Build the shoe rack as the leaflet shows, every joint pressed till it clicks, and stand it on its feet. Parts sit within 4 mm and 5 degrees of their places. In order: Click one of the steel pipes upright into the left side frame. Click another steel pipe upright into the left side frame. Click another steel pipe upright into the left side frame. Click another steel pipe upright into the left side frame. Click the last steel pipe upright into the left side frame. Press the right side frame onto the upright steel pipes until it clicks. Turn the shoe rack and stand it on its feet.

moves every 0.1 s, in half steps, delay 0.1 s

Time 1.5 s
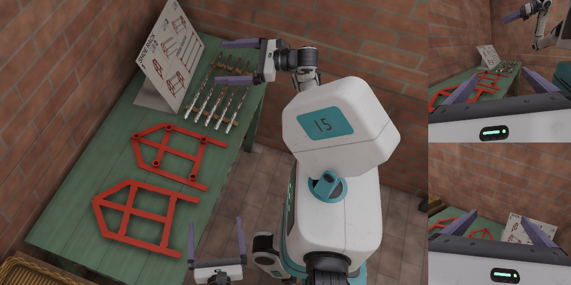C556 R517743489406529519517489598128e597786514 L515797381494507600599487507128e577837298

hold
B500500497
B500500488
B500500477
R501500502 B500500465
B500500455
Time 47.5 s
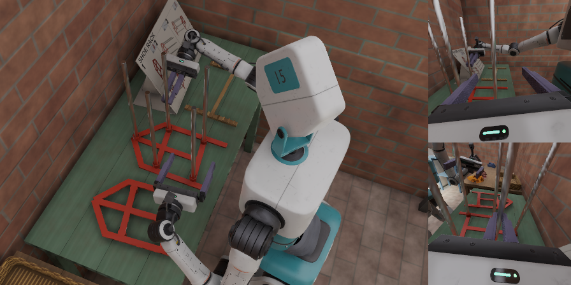C556 R472809501467536413407500536014e555791517 L498797434531507595594487470128e525837334

R500556503506502495500
R500562503508502493500
R498562501
hold
R498562504
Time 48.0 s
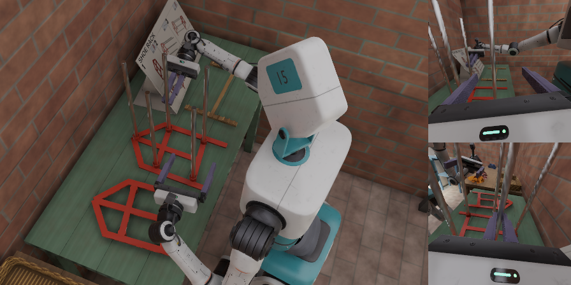C556 R472809501466535413407498535015e555791517 L499797433531507595594488470128e525837334

hold
hold
R498554501 L481510508495496497482
R498548501509500492500 L461522515488490495465
R498536501508500493500 L434538522477484491500
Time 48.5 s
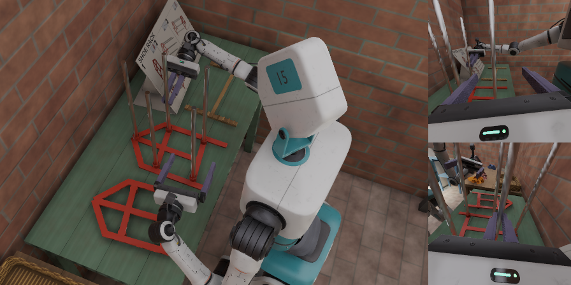C556 R472809501466534412407498536015e555791516 L498797434530508595595486471128e525837334

R500522500506500495500 L411552526468476488460
R500516500 L397560528464472486460e441486514
R500510500505500496500 L393562529461470486460e436482523
R500508500 L390564528460468487468e430478529
R500508500504500499500 L390566526460468487460e429474534
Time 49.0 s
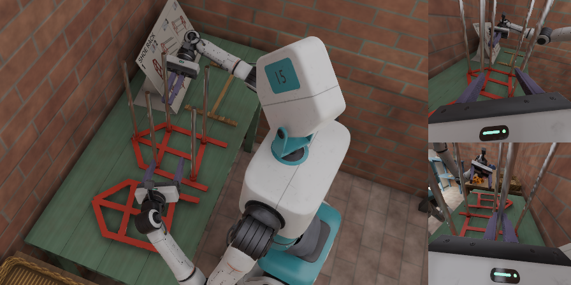C556 R472809501466535412407500536014e555791517 L474811440512533594596471498088e510834337

L395564522460468487460e433472542
L402562515460466487479
L424558497461460488500
L450550472462456490500
L479542444464452494500
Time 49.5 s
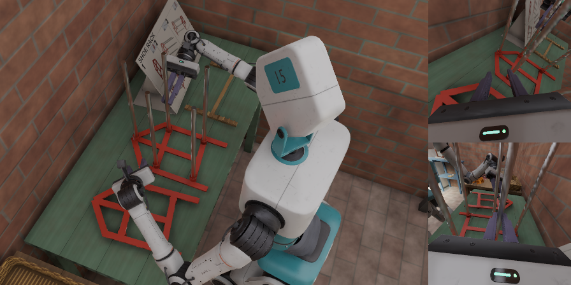C556 R472809501466535412407500536014e555791517 L448828445491565576586466539046e493827347

L499534425465448499500
L511530414465444499500e498494473
L514528412466444497500e476476463
L516526415467448499500e462464464
L515524422470454499500e459460474
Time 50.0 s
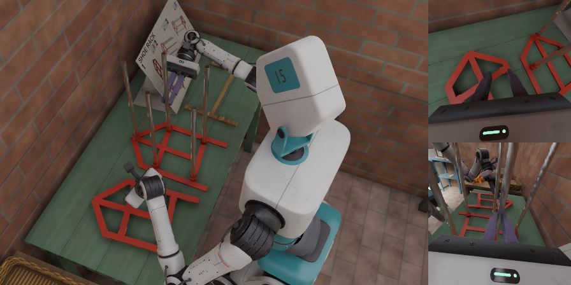C556 R472809501466535412407500536014e555791517 L447837425465585539554484583046e491824341

L510518441477464498500e467466486
L507510462486476496500e476476494
L506506482493488498500e486488499
hold
hold
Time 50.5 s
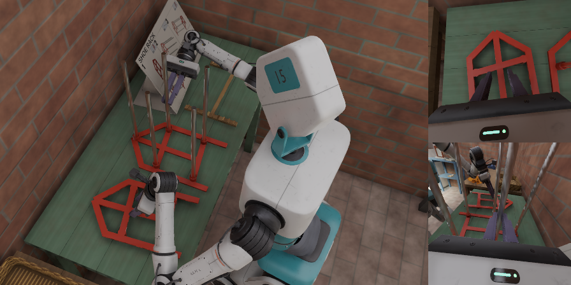C556 R472809501466535412407500536014e555791517 L450841411457590512527500596046e483817337

L498500501
L498502501
L498512501
L500526500e501494483
L500542500e495484473
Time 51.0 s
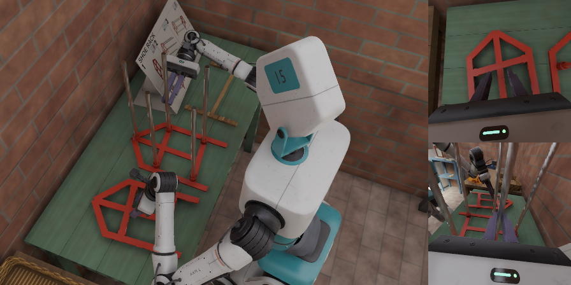C556 R472809501466535412407500536014e555791517 L450842411458590512527500596046e484817337

L498550501502502499500e491478468
L498546501e491478474
L500534500499500498460e490480482
L503518500499500498460
L500504500500500500460
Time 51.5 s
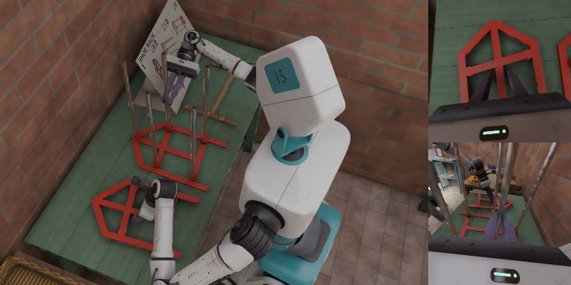C556 R472809501466535412407500536014e555791517 L450853411458590512528500596046e481812331

hold
L498500501500500500460
L500500500500500500479
L500498500
L500488500e487486498
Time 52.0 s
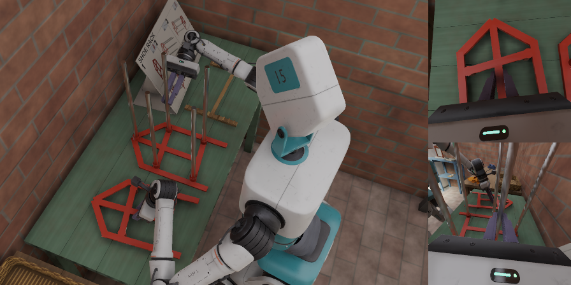C556 R472809501466535412407500536014e555791517 L450853411458590512528500596021e481811330

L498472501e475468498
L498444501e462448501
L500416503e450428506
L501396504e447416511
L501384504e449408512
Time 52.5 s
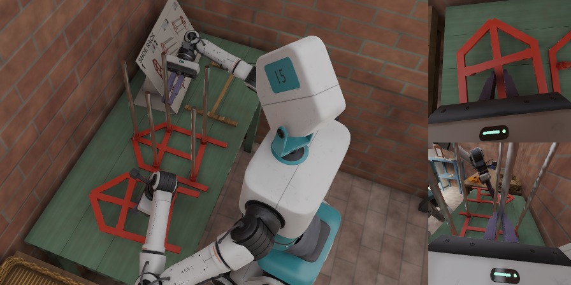C556 R472809501466535412407500536014e555791517 L450839412458590512528500596021e473801331

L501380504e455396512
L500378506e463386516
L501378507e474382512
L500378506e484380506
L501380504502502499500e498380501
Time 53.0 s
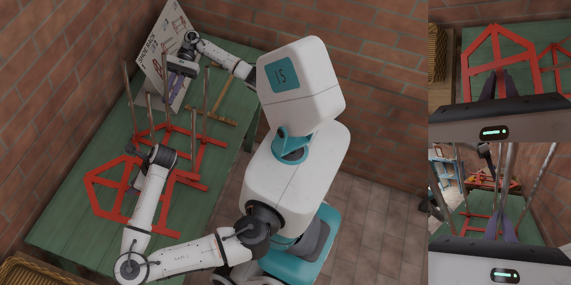C556 R472809501466535412407500536014e555791517 L450806413458590512528500596006e462772335

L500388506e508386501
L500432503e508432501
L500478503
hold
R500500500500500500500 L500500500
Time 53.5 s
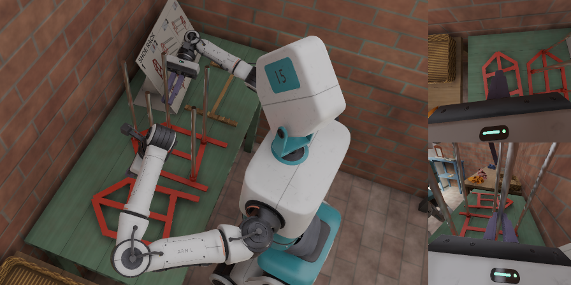C556 R472809501466535412407500536014e555791517 L450787413459590513529500596000e463750335

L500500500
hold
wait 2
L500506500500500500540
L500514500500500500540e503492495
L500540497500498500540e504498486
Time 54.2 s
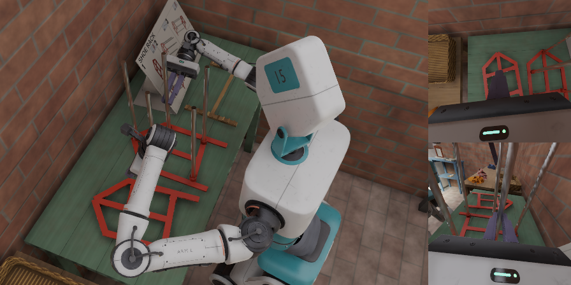C556 R472809501466535412407500536014e555791517 L450788414459590513529500596000e463750335

L499568496500498500540e502514487
L497598497500498500540
L497614497500498500527
L499622496
L500622497
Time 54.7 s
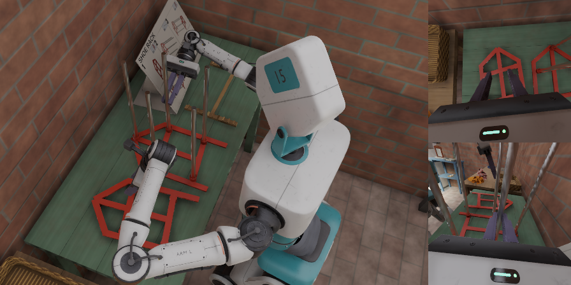C556 R472809501466535412407500536014e555791517 L450808413458590511527500596046e463756332

L500616497
L500606497
L500580497
L502552499
L500524500
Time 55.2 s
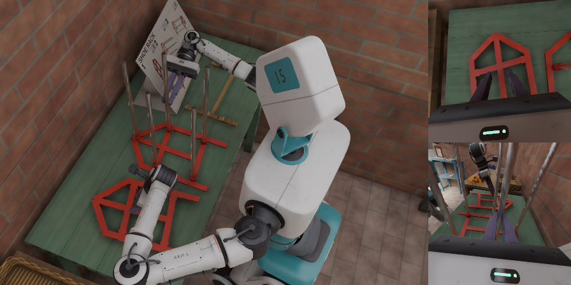C556 R472809501466535412407500536014e555791517 L450838412458590511527500596046e464770331

hold
hold
hold
L500510500
L500526500
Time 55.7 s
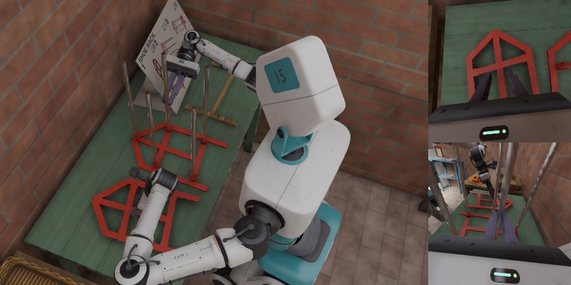C556 R472809501466535412407500536014e555791517 L450841412458590512527500596046e464772331

L500542500500498503500
L500550500
L500544500
L499530498500500500460
L500514500500500500460
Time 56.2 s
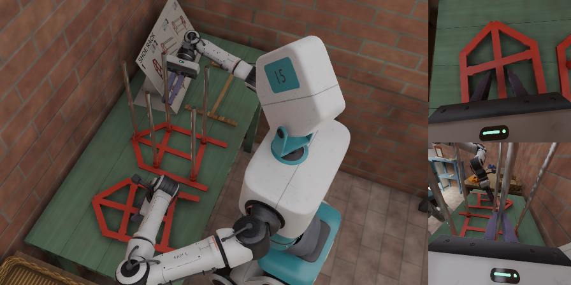C556 R472809501466535412407500536014e555791517 L450852412457590511526500597046e464777332

L500504500500500500460
hold
hold
L500500500500500500469
hold
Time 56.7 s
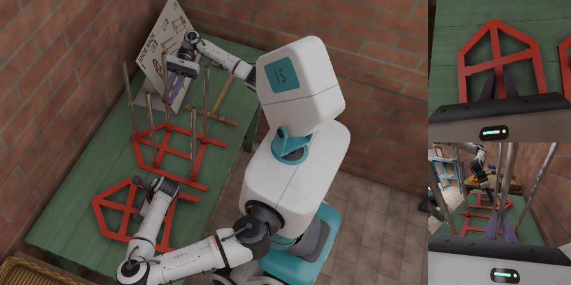C556 R472809501466535412407500536014e555791517 L450853412457590511526500597021e464778332

hold
L500498500
L500486500
L500468500
L500438500
L500412500e495456494
L501390502e495448497
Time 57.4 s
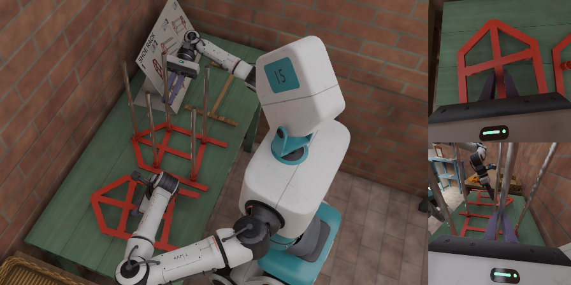C556 R472809501466535412407500536014e555791517 L450844412457590511526500597021e464775331

L501380502e496448498
L500376500e496446501
L500374500e498444501
L501374502e499442508
L501374502
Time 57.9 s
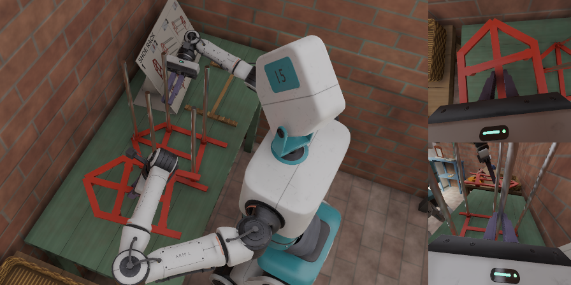C556 R472809501466535412407500536014e555791517 L450810412457590511526500597021e463760331

L498374501
L498376501e511426509
L501376502e522404505
L501374502e531400502
L501374504e541398505
